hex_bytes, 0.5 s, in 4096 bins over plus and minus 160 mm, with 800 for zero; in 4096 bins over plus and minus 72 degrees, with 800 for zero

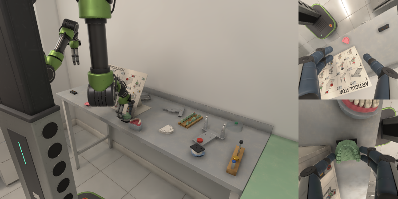R -150 605 1093, -1 100 -2, -61 -2 -79, 58, tips 0 -40 146, 12 34 147, -12 37 146. L -487 307 1303, 0 100 0, -28 0 96, 74, tips 0 46 146, 12 -45 147, -12 -45 147. Base. Camera 639, 0 41 91, 100 0 0

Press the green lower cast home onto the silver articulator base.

800800800800800800B0880094B7A58006FD7BF8006EA7BC8008008008008008006A9800800800800800800800800800800800800
